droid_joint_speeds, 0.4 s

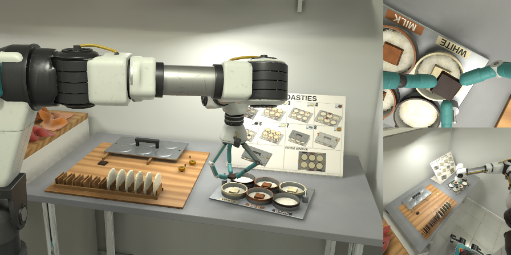R joints 90 92 -108 109 83 -71 -43, 398 -585 811, 0 0 -100, 49 87 0, 32, tips 0 -20 166, 20 12 167, -20 11 167. Torso joints 346. Base. Camera -831 -408 1421, 95 -4 -32, -3 -100 1

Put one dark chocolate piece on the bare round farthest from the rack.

[0.05, 0.12, -0.02, -0.48, 0.17, 0.00, -0.69, 0.91, 0.000, -0.004, 0.005, 0.000, 0.000, 0.000, 0.000, 0.000, 0.000, -0.002, 0.000, 0.000, 0.000]
